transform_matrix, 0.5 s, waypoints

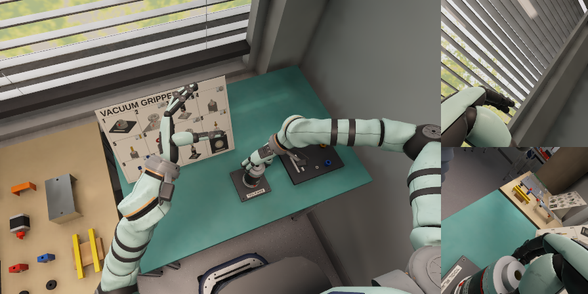R 433 -122 152, -1 -2 -100, 11 99 -2, 49, tips 14 8 105, 18 70 105, 3 70 106. L 446 45 540, 15 -98 12, -93 -18 -32, 81, tips 13 10 103, 18 -89 104, 3 -89 105. Base. Camera 182 134 953, 40 -19 -90, -35 -93 4
right matrix: -0.994 0.113 -0.010 0.433 0.113 0.993 -0.016 -0.122 0.008 -0.017 -1.000 0.152; gripper: 0.049; thumb: 0.014 0.008 0.105; index: 0.018 0.070 0.105; middle: 0.003 0.070 0.106
left matrix: -0.331 -0.931 0.153 0.446 0.063 -0.184 -0.981 0.045 0.942 -0.315 0.119 0.540; gripper: 0.081; thumb: 0.013 0.010 0.103; index: 0.018 -0.089 0.104; middle: 0.003 -0.089 0.105
base: 0.000 0.000 0.000

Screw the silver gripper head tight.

right matrix: -0.530 0.848 -0.015 0.434 0.848 0.530 -0.002 -0.122 0.006 -0.013 -1.000 0.151; gripper: 0.034; thumb: 0.013 0.022 0.104; index: 0.018 0.060 0.105; middle: 0.003 0.064 0.105
left matrix: -0.330 -0.931 0.154 0.447 0.063 -0.185 -0.981 0.045 0.942 -0.314 0.120 0.539
